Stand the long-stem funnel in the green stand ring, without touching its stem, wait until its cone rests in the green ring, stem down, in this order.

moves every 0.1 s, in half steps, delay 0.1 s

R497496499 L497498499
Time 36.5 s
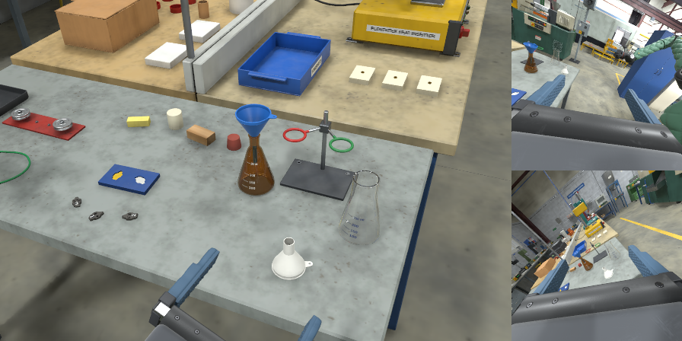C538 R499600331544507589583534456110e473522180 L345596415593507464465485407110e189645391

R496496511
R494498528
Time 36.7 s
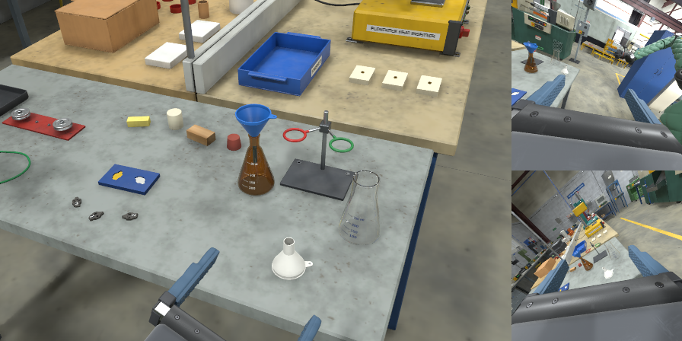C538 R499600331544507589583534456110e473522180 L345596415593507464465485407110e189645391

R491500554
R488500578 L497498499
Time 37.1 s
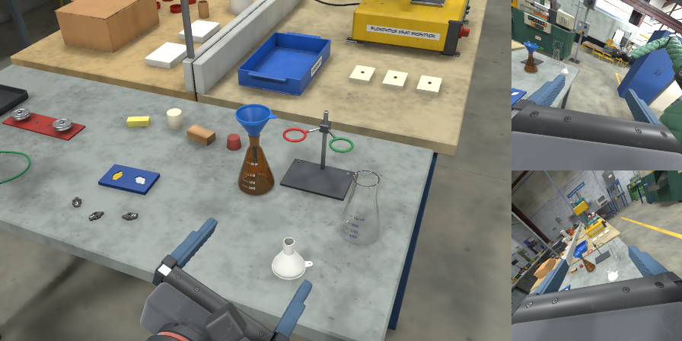C538 R498601345544507589583534456110e481529187 L345596415593507464465485407110e189645391

R486500597
R486498588
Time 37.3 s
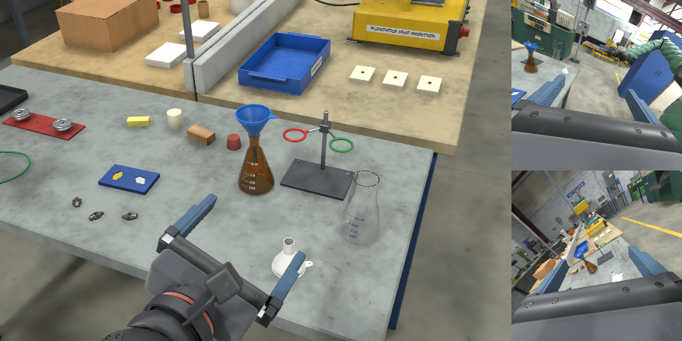C538 R497602356544507589583534456110e488538193 L345596416593507464465485407110e189645391

R486496579
R487496563
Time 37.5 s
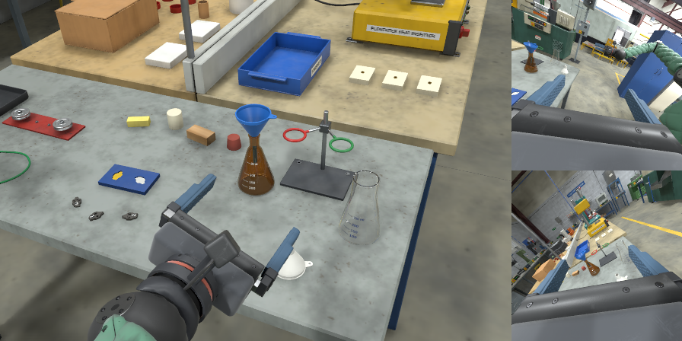C538 R496602363544507589583534456110e494550199 L345596415593507464465485407110e189645391

R490498547
R493498539
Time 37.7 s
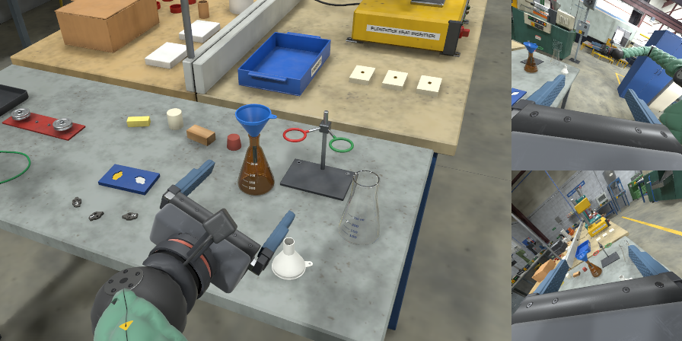C538 R495602371544508589583534456110e498564203 L345596415593507464465485407110e189645391

R495498538
R492498547
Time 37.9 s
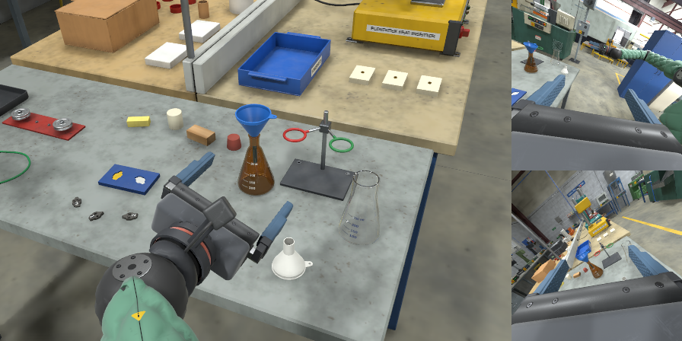C538 R494602375544507589583534456110e500578205 L345596415593507464465485407110e188645391

R489498559500500500500
R488500569498500501500
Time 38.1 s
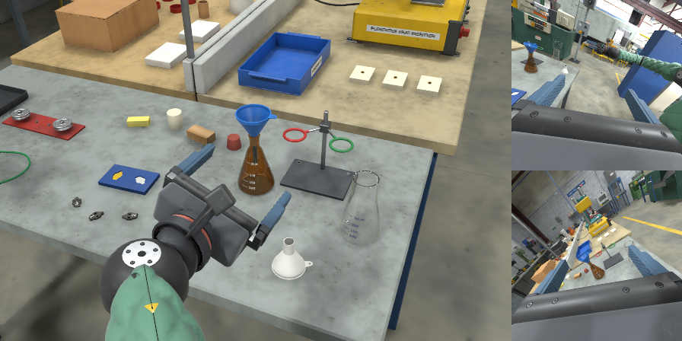C538 R494602382544508589583534456110e500595209 L345596415593507464465485407110e188645391

R488500573493502504500e492630605
R488502573484506508500e491610616
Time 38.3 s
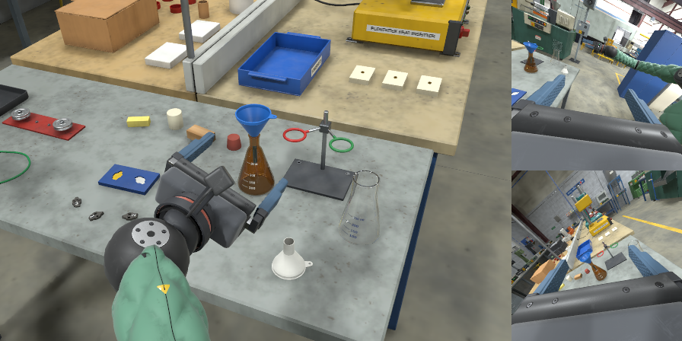C538 R493603388544508589583534456110e500611217 L345596415593507464465485407110e189645391

R488506573476508510500e494580626
R487504576474508511500e493556638
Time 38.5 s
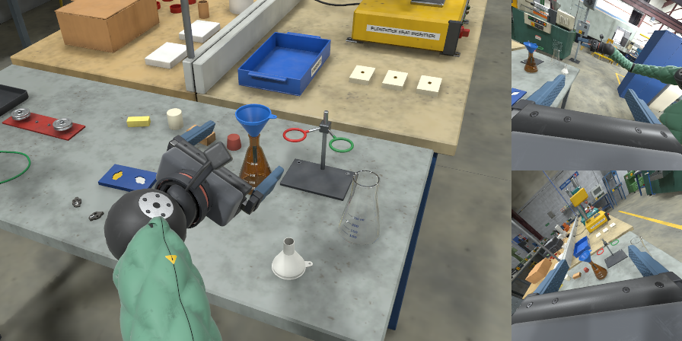C538 R492604398546517587580534451110e499622228 L345596416593507464465485407110e188645391

R490506581471508513500
R489508584469508514500
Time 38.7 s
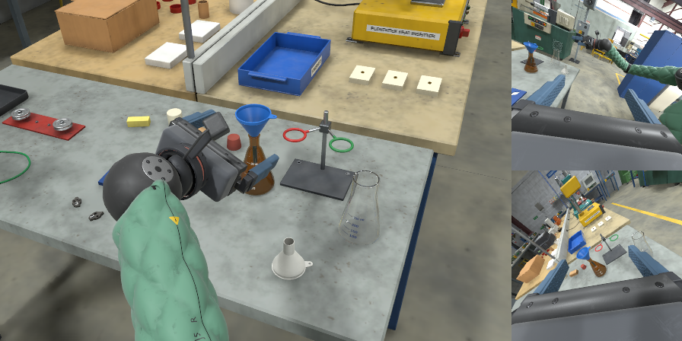C538 R491605407548528583577532445110e498627242 L345596415593507464465485407110e188645391

R487508589470510515500
R485508590470510515500
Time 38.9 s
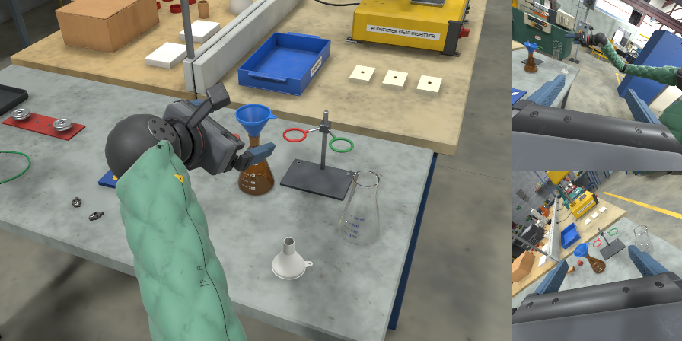C538 R490606416548540578574529439110e497630257 L345596416593507464465485407110e188645391

R486506592467510514500
R486504588467510514500
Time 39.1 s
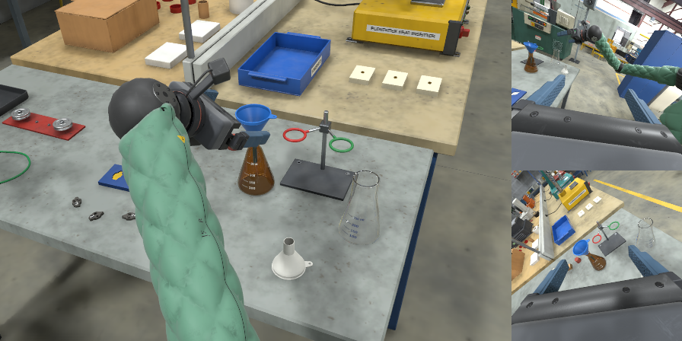C538 R489607427549551571570526433110e495631273 L345596416593507464465485407110e188645391

R483506587468510516500
R486508588468510516500
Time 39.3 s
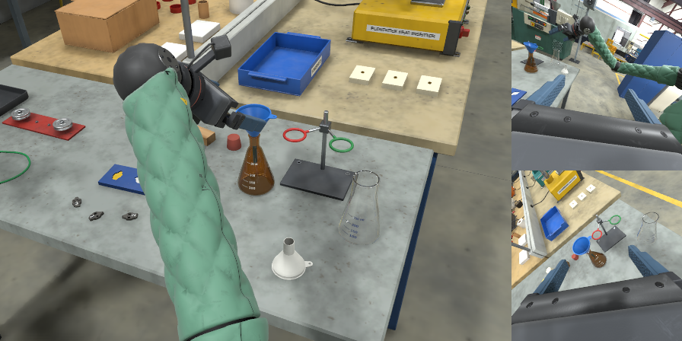C538 R487608436548562562566521428110e492629288 L345596416593507464465485407110e188645391

R490510586469510514500
R494518586467510514500e437470637
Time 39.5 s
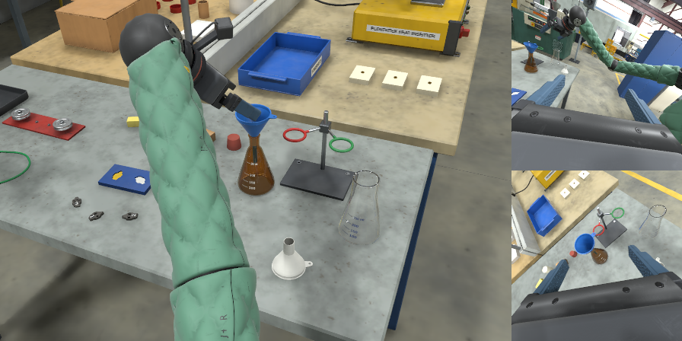C538 R486609444547569555564517425110e487626303 L345596416593507464465485407110e188645391

R498530581469510514500
R506542569471510513500
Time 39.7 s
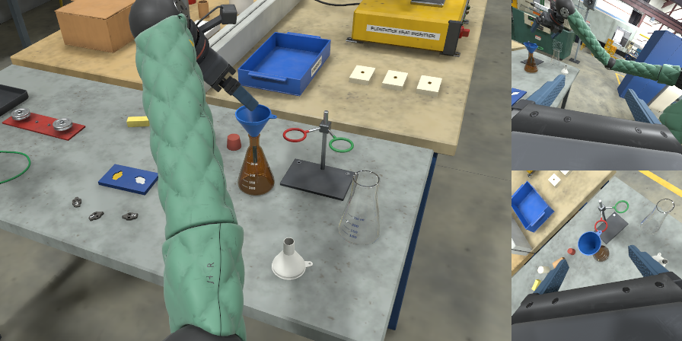C538 R485612456544580541559509420110e481623317 L345596416593507464465485407110e188645391

R514550555475508513500
R519548533484506508500
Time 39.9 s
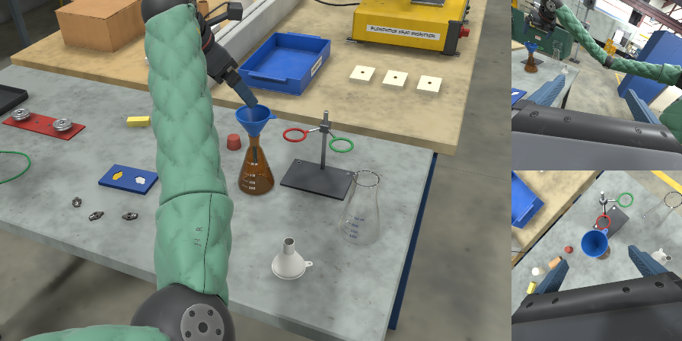C538 R486617463541586531556503417110e475619327 L345596416593507464465485407110e188645391

R519538515
R513522504
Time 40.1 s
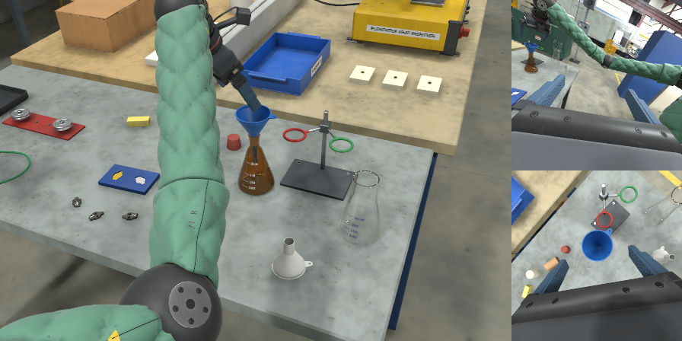C538 R488622467539588525555500416110e472617333 L345596416593507464465485407110e188645391

L502496495
hold
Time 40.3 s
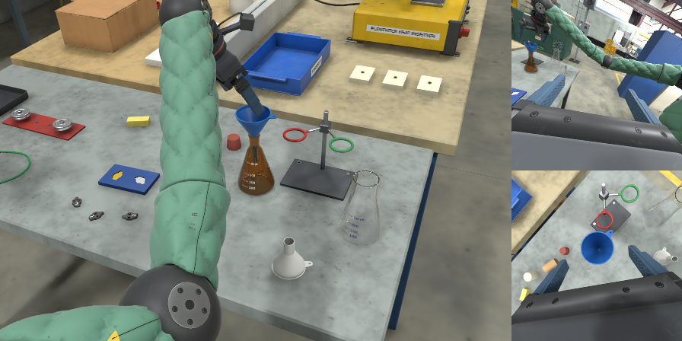C538 R489624467539588526555500416110e471618333 L345596415593507464465485407110e188645391

R501498497500500500500
hold
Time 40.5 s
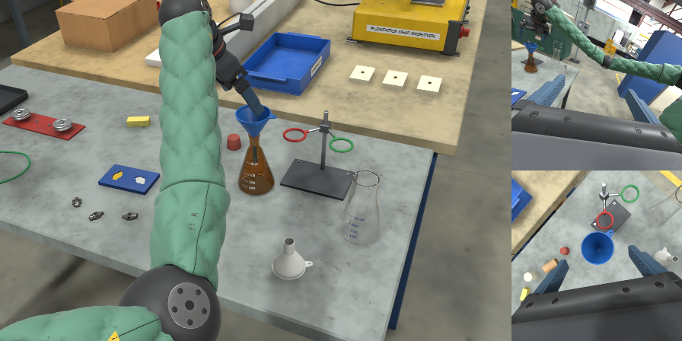C538 R489624467539588526555500416110e471618333 L345596415593507464465485407110e188645391

R506508499
R513520503500500500494
